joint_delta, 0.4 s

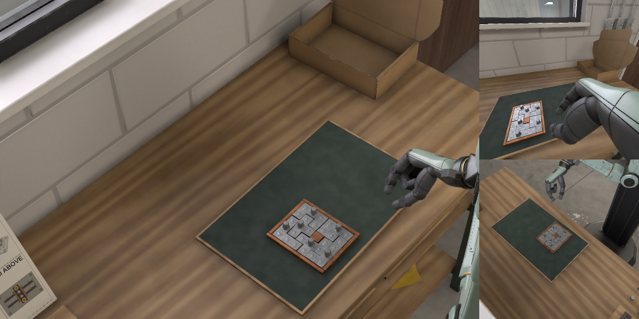R joints 64 -4 112 48 -88 -14, 415 -243 160, 31 51 -80, 86 -50 2, 11, tips 20 35 149, 21 78 150, 8 52 90, -14 49 80. Torso joints 794. Base. Camera -140 700 1479, 49 -45 -74, -71 -70 -5

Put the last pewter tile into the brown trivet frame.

done
